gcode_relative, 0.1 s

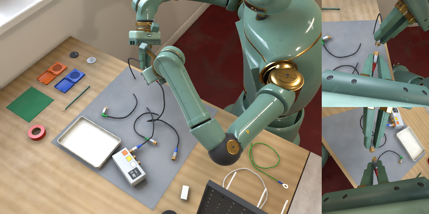R 615 74 142, 5 63 -77, 79 45 41, 12. L 587 129 144, 23 -53 -82, -85 -52 10, 13. Camera 594 825 885, -3 -60 -80, -100 5 0

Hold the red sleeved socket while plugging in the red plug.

T1 G91 G1 X-0.9 Y1.0 Z0.0 A0.0 B0.0 C0.0 S0.3
T2 G91 G1 X0.0 Y0.0 Z0.0 A0.0 B0.0 C0.0 S0.5
